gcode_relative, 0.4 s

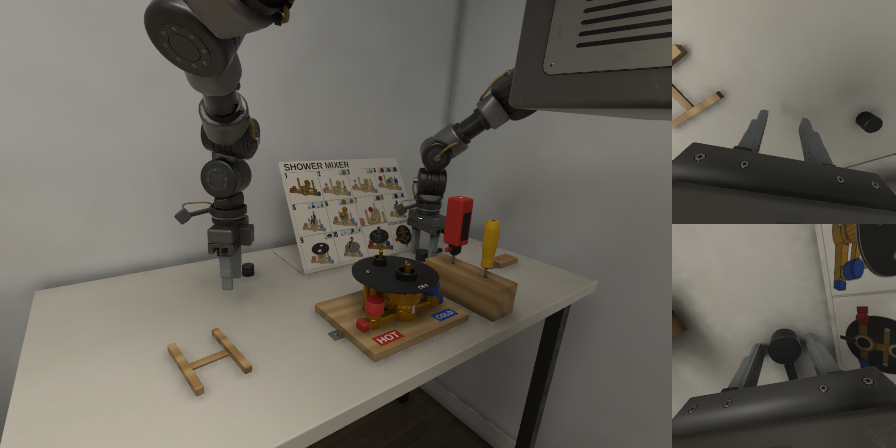R 582 -256 20, -1 0 -100, 100 -9 -1, 58. L 594 296 62, 0 -1 -100, 81 -59 1, 44. Base. Camera -74 506 386, 79 -54 -29, -56 -83 4

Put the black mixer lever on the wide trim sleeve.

T1 G91 G1 X-0.1 Y0.3 Z-0.6 A0.0 B0.0 C0.0 S30.8
